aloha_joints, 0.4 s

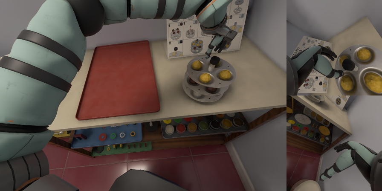R joints 14 143 -58 144 -42 -19 172, 304 -409 45, -8 7 -99, 100 -1 -8, 81, tips 13 -10 103, 18 89 104, 3 90 105. L joints 122 34 -96 72 -101 56 -159, 643 -48 182, 0 0 -100, -84 54 0, 43, tips 12 -11 104, 20 -67 105, 5 -67 106. Torso joints 153. Base. Head 22 41. Camera 198 29 473, 51 28 -81, 36 -93 -9
[2.121, 0.601, -1.676, 1.264, -1.763, 0.973, -2.773, 0.54, 0.012, -0.011, 0.104, 0.020, -0.067, 0.105, 0.005, -0.067, 0.106, 0.245, 2.497, -1.012, 2.520, -0.733, -0.333, 3.005, 1.00, 0.013, -0.010, 0.103, 0.018, 0.089, 0.104, 0.003, 0.090, 0.105, 0.153, 0.000, 0.000, 0.000, 0.381, 0.720]

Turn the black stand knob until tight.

[2.156, 0.618, -1.691, 1.386, -1.822, 0.975, -2.637, 0.54, 0.012, -0.011, 0.104, 0.020, -0.067, 0.105, 0.005, -0.068, 0.106, 0.244, 2.496, -1.011, 2.517, -0.733, -0.331, 3.005, 1.00, 0.013, -0.010, 0.103, 0.018, 0.089, 0.104, 0.003, 0.090, 0.105, 0.153, 0.000, 0.000, 0.000, 0.381, 0.720]
